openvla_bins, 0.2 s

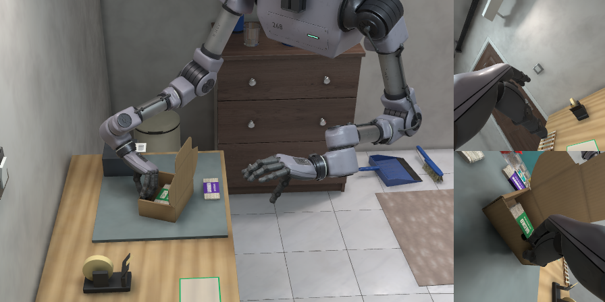R -254 136 2019, -7 99 14, 99 9 -13, 0, tips 15 40 124, 21 53 124, 5 51 125, -11 49 121, -28 49 110. L 86 89 1657, -75 66 9, 59 59 55, 96, tips 15 12 123, 26 -105 124, 5 -106 125, -16 -106 122, -40 -102 103. Base. Camera 1261, 0 -84 -54

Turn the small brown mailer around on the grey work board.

126 123 136 127 152 144 0 128 128 128 128 128 128 128 128 128 128 128 128 128 128 128 128 128 128 128 128 128 255 128 128 128 128 128 128 128 128 128 128 128 128 128 128 128 128 128 128
